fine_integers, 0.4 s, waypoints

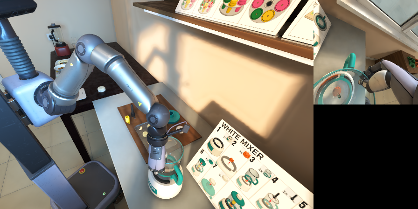R 154 -611 225, 29 8 -95, -86 -42 -30, 0, tips 13 34 103, 18 44 105, 2 42 104, -10 39 102. Base. Camera -84 -776 726, 62 48 -62, 61 -79 -1
15415,-61135,22457,-24534,15484,-2996,0,1337,3388,10320,1773,4378,10515,239,4175,10413,-1030,3885,10248,0,0,0

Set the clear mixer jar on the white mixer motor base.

15451,-61073,21511,-24570,15452,-2942,27,1606,6190,8721,1582,2429,9482,432,3276,9910,-1031,3879,10249,52,88,6
